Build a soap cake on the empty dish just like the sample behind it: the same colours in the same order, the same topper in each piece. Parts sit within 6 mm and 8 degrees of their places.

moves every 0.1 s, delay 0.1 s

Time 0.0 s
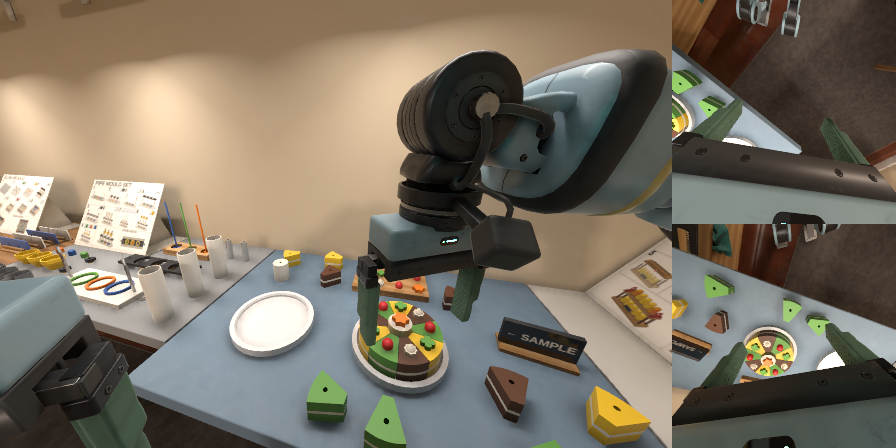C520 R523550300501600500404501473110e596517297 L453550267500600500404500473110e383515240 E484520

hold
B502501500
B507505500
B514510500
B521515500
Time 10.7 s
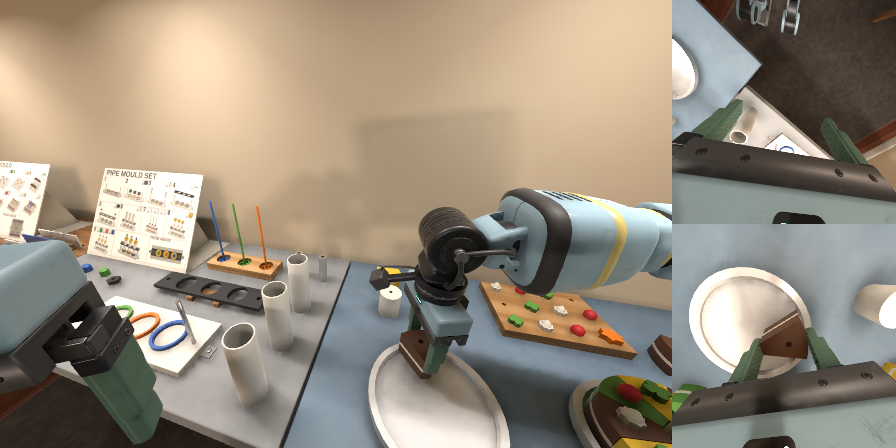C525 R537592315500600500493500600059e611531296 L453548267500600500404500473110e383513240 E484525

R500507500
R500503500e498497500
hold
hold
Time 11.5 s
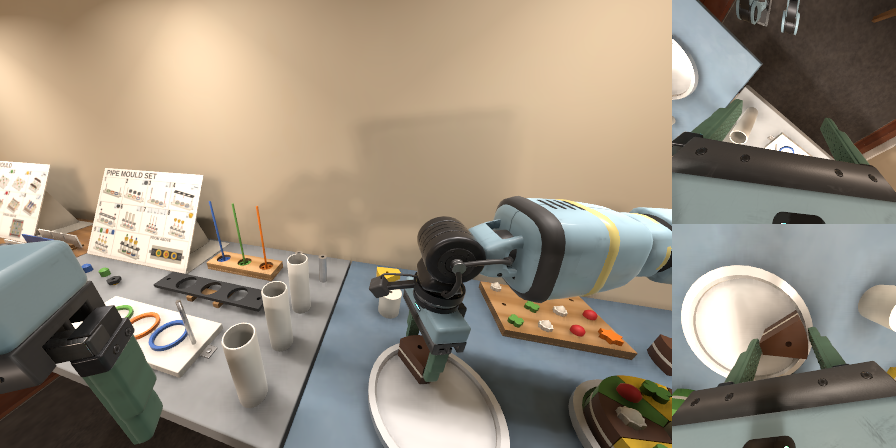C525 R537595315500600500492500600068e611532296 L453548267500600500404500473110e383513240 E484525

hold
R500494500
R500482501
R500474508500494500504
R499474520500484500500
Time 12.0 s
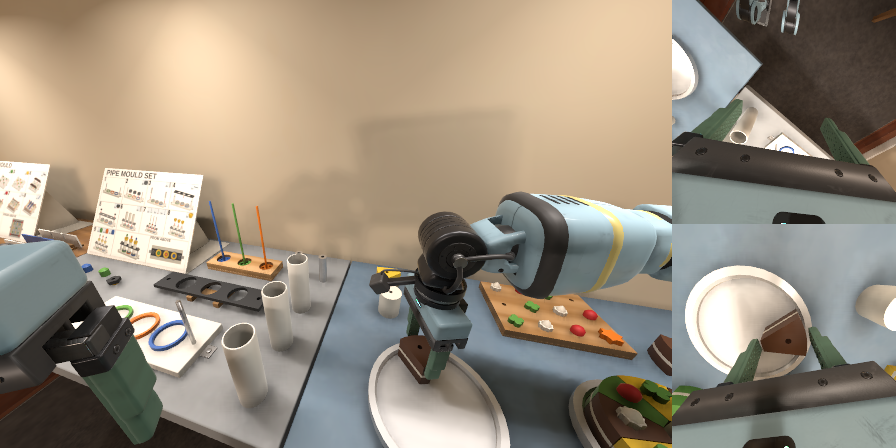C525 R537591315500600500492500600067e611531295 L453548267500600500404500473110e383513240 E484525

R499482533500474499500
R499492545501464499500
R500499552501459500500
R500501554500457500500
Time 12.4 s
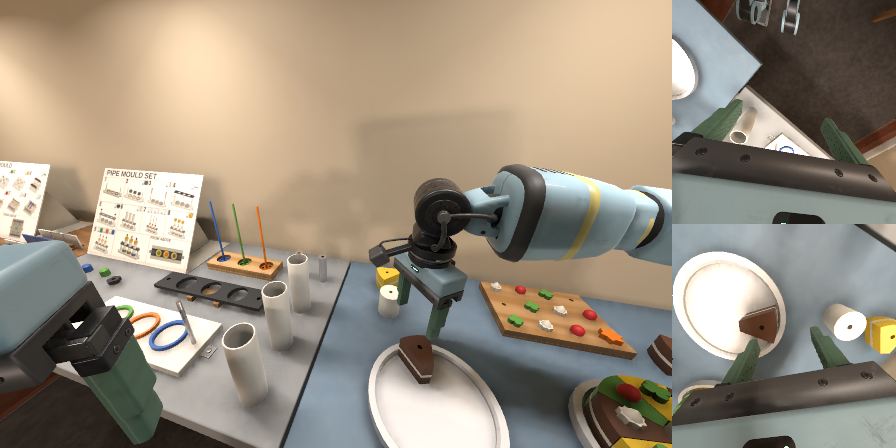C525 R536583328500600500457500590071e607530298 L453548267500600500404500473110e383513240 E484525

R499500552501458499500
R499500550501459500500
R499501550501459500500
R500506550501459499500e469506513
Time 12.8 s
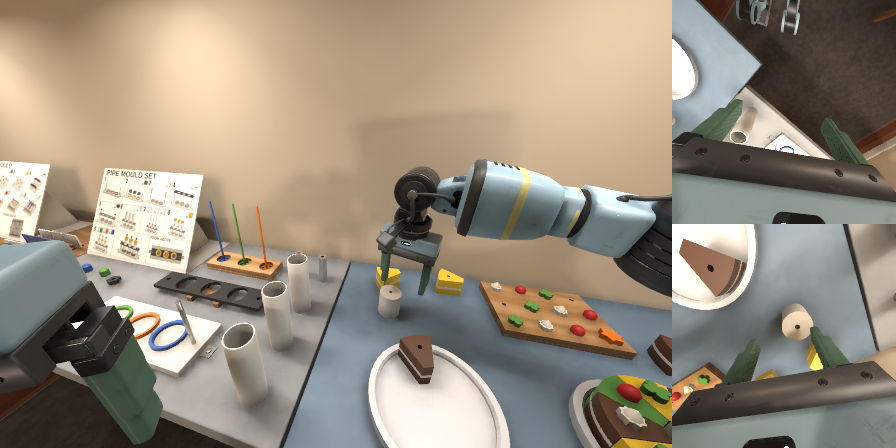C525 R536583350500600499413500549071e597533304 L453548267500600500404500473110e383513240 E484525

R499509549501460499500
R499511540501468500500
R499511528501477500500
R500507516502487500500
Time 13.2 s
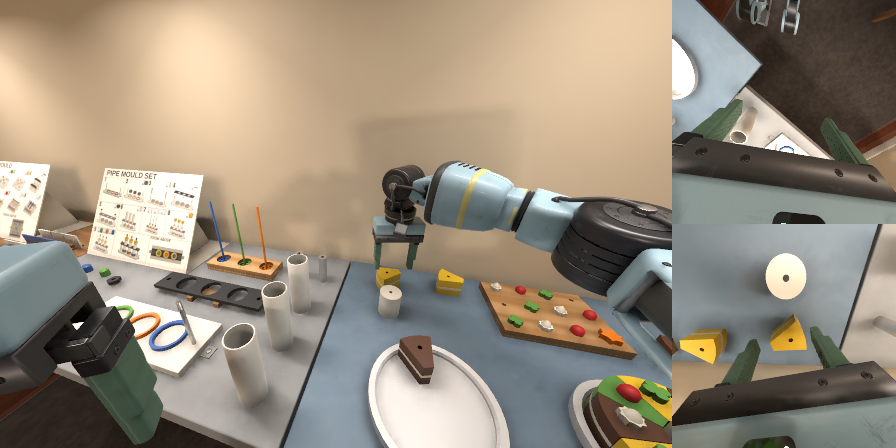C525 R536586369500600499400500496071e583537309 L453548267500600500404500473110e383513240 E484525

hold
R500501501
R500501500500500499500
hold
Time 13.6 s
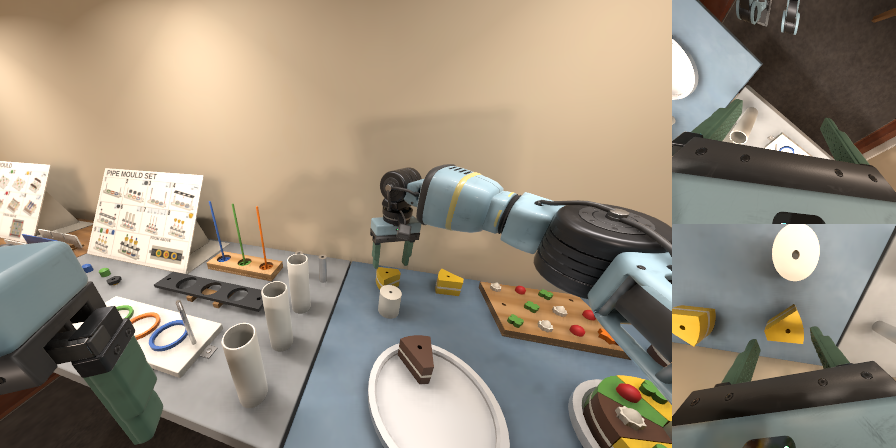C525 R536588373500600500401500484071e580538311 L453548267500600500404500473110e383513240 E484525

R500500500
hold
hold
hold
R500505499
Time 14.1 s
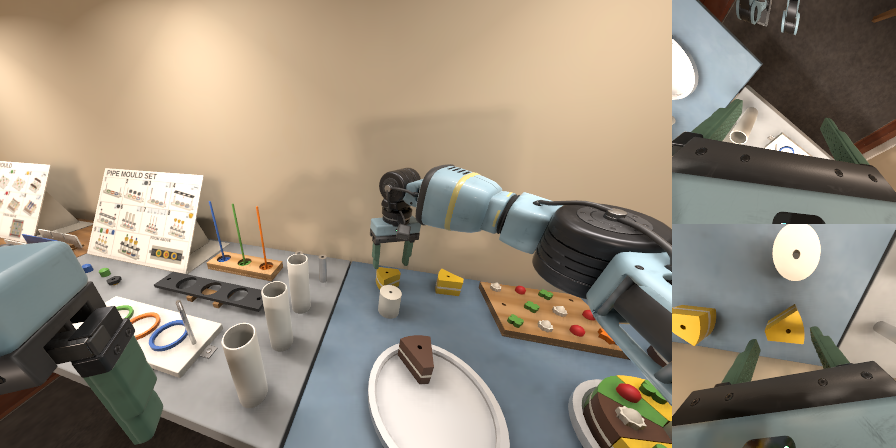C525 R536588373500600500401500484071e580538311 L453548267500600500404500473110e383513240 E484525

R500511497
R500516498
R500517499
R500515500
